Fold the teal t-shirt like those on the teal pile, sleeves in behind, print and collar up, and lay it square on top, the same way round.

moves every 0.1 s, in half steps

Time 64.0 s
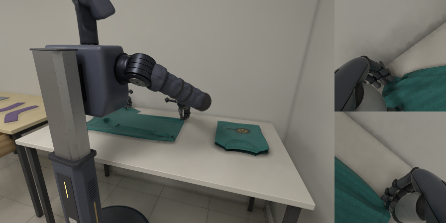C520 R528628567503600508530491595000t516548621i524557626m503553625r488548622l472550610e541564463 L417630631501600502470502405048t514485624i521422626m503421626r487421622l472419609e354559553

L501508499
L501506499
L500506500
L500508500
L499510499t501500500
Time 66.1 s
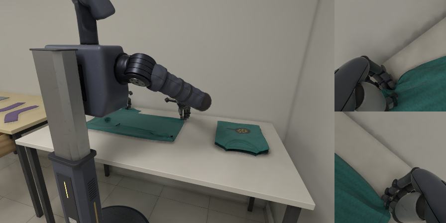C520 R528628567503600508530491595000t516548621i524557626m503553625r488548622l472550610e541564463 L417632630501600503470503405009t516462621i521440624m504437624r487439622l472437609e353560552

L496514493t500499501i500501501m500501501l500501500
L496514493t501492498i500505499m500503500r500501500l500501500
L494514491t501485495i500509498m500505499r500502500l500502500
L494514491t502485494i500509497m500506498r500503500l500503500
Lt502482492i500512496m500506498
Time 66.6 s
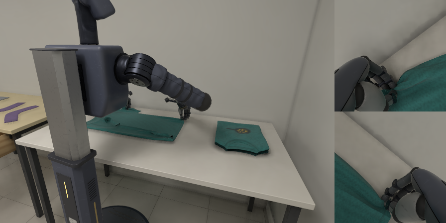C520 R528628567503600508530491595000t516548621i524557626m503553625r488548622l472550610e541564463 L416632629501600503470503405000t516457621i521442624m504441623r487442622l472440609e352560552

L496512493t502483492r500502500l500502500
L494512491t503478488i499516494m500506498r500502500l500502500
L496514493t503477488r500502500
L496514493t503476487i498518493m500506498l500502500
L496514493t503475487r500502500
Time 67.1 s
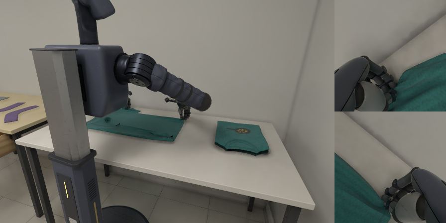C520 R528628567503600508530491595000t516548621i524557626m503553625r488548622l472550610e541564463 L416632628501600503470503405000t516456621i521441624m504445623r487445622l472443609e351560551

L496514493i498519493m500506498
L494514494t504475486i499520492r500502500l500501500
Lt504474486i500521492m501507498l500502500
hold
Lr500501500
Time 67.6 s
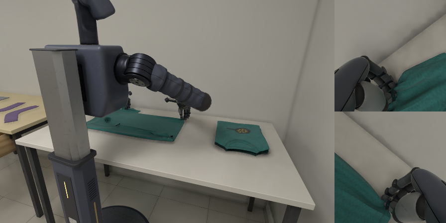C520 R528628567503600508530491595000t516548621i524557626m503553625r488548622l472550610e541564463 L416632627501600503470503405000t516456621i521441625m504445624r487447622l472445609e351560551

L496514496t504473485i499521492m500507497
Lr500502500l500501500
hold
L493514499t506472484i503522491m501507497
hold
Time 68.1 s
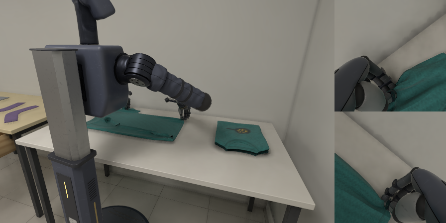C520 R528628567503600508530491595000t516548621i524557626m503553625r488548622l472550610e541564463 L416632627501600503470503405000t516456622i520442625m504446624r487449622l472446609e351560551

Lm501508497
Lt504471484l501501500
Lr500501500
R501500501 L499510496
R499494501503500500500 L499498496501500501500
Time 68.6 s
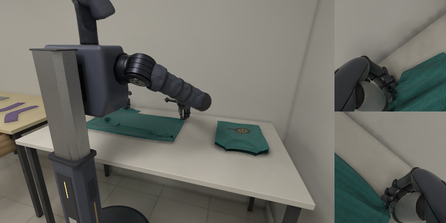C520 R528628567503600508530491595000t516548621i524557626m503553625r488548622l472550610e541564463 L416631627501600503470503405000t516455622i523442626m504447624r487449622l473447609e350560551

R496488499507500499500 L497484494504500499500
R494486497507500499500 L496472493507500499500m501508496l500501500
R497486494507500499500 L496464490507500499500i496522490
R496486493506500497500 L494464489506500497500
R496488493506500497500 L496466487506500497500m500508496
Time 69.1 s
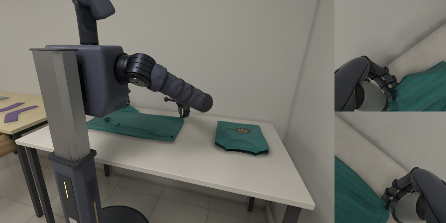C520 R527624566505599515530485594000t516548621i524557626m503553625r488548622l472550610e542565460 L415624625503600509470509405000t517454621i526444625m505446624r487450622l473448609e344558550

R493488493509500497500 L494468486507500499500i494521491
R494490491509500497500 L493470482507502499500r500501500
R494488489507500499500 L492470477506502497500
R493488487507500499500 L490470476506500497500t505472485i497522490
R494490486506500497500 L492472474506500497500
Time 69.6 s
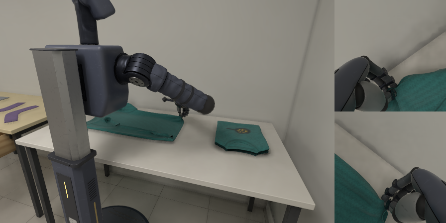C520 R526621563507597521529477593000t516548621i524557626m503553625r488548622l472550610e543566456 L413615620505599515470516406000t515454621i522442626m504446624r487450622l473448609e336556547

R494492486506500497500 L490474473507500499500i498523490
R493492484507500499500 L490476470507500499500t505473484
R492492483507500499500 L490478467506500497500i498524489m500510495l500501500e472486488
R492492483507500499500 L489478466506500497500
R492492483507500499500 L488478467507500499500
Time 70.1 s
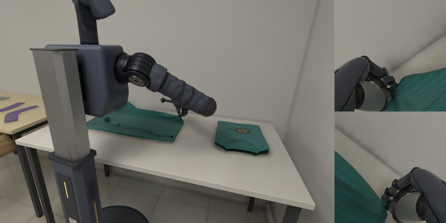C520 R524619560508596527529472592000t516548621i524557626m503553625r488548622l472550610e544566450 L411609612507598521471522407000t515453622i523442626m503446624r487450622l473449609e328553544

R493494482506500497500 L486482463507500499500t505473484m502509496r500501500
R495496480506500497500 L488484462506500497500
R495496480509500497500 L488486462506500497500
R493496479509500497500 L486488460504500499500
R493498479507500499500 L486490457504500499500
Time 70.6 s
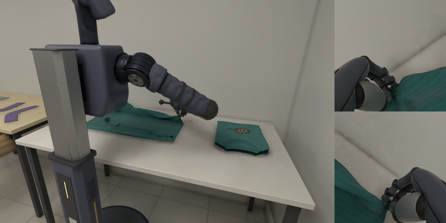C520 R522617555511594533528465589000t516548621i524557626m503553625r488548622l472550610e544568444 L407605602508596527471528408000t516453621i523442626m504446625r487451622l473449609e321552539

R493498479506500497500 L486492457507500499500
R493500479506500497500 L485494459507500499500
R493500479507500499500e503500480 L486494457506500497500
R492500477507500499500 L485496459506500497500
R493502479507500499500 L486500457506500497500
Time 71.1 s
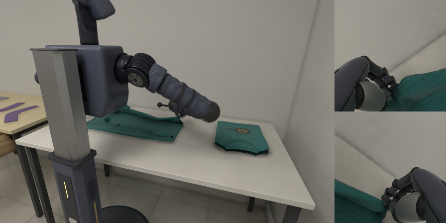C520 R520617549512591539527459587000t516548621i524557626m503553625r488548622l472550610e545568438 L403603590510594533472535411000t516453621i523442626m504446625r487451622l473449609e314550533

R493502479507500499500 L486502457507500499500
R495504477506500497500 L486504460507500499500
R493504479506500497500 L486506460506500497500e485488487
R493506479507500499500 L486508460506500497500e485488487
R495506480509500497500 L486510460507500499500
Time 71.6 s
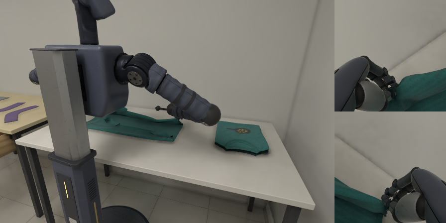C520 R519618543514588545527453584000t516548621i524557626m503553625r488548622l472550610e544569432 L399604579512591539473541413000t516453621i523442626m504446625r487451622l473449609e309548529

R493506482509500497500 L486512460507500499500
R493508482507500499500 L488514462506500497500
R495508483504500499500 L490514467504500499500
R497506489 L495508483503500500500
R500502497501500499500 L499502496
